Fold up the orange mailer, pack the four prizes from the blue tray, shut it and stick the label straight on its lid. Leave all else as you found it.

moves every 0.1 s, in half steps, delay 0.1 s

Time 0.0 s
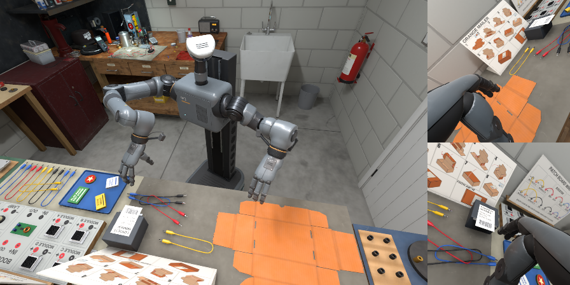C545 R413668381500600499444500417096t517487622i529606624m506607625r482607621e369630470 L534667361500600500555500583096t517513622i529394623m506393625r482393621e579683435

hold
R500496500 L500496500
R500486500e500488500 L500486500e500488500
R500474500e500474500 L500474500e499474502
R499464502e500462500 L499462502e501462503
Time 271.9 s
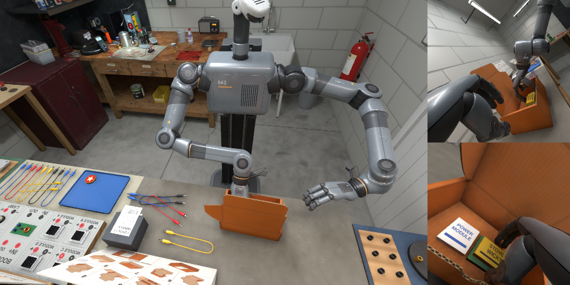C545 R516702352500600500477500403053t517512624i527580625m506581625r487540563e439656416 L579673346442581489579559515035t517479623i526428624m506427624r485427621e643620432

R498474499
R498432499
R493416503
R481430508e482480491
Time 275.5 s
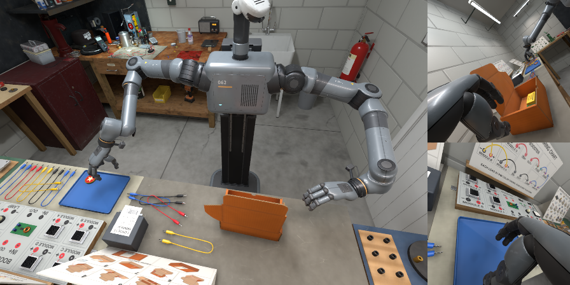C545 R364683394501600500424501435067t516505624i527589625m506589625r487540566e397610497 L578673346442581489579559515035t517479623i526428624m506427624r485427621e643621432

R408520521499514502500 L502500501
R417536518499512502500
R421542515499510502500
R429536513499508502500e489510468
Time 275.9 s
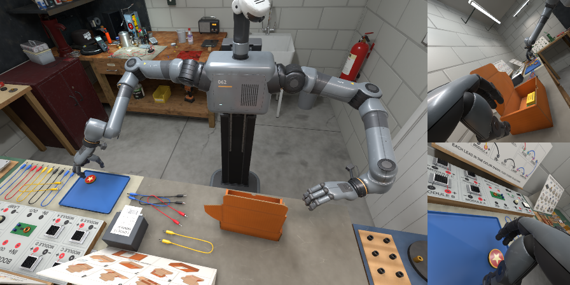C545 R343687399501600500418501443069t516504624i527589625m506590625r487540566e396610493 L579673346442581489579559515035t517479623i526428624m506427624r485427621e643620432

R460522508
R489506503502502501500
hold
hold
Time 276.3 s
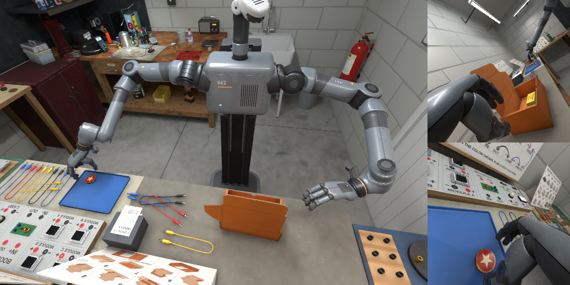C545 R333693401501600500416501446069t516504624i527589625m506590625r487540566e395611489 L578673346442581489580559515035t517479623i526428624m506427624r485427621e643620432

hold
L498500499
R498502499
hold
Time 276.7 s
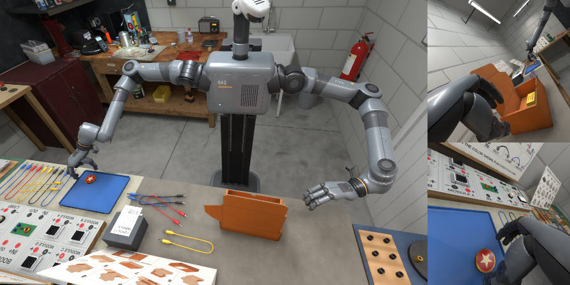C545 R333692401500600501416500446069t516504624i527589625m506590625r487540566e395611489 L579673346442581489579559515035t517479623i526428624m506427624r485427621e643620432

hold
R502506501
R500534500
R499560502
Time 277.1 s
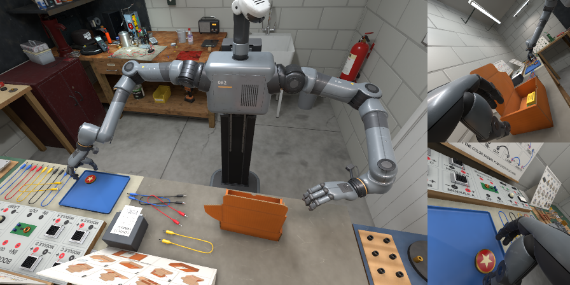C545 R333693401500600501416500446069t516504624i527589625m506590625r487540566e395612489 L579673346442581489579559515035t517479623i526428624m506427624r485427621e643620432

R500558500
R502540501
R503518499
hold
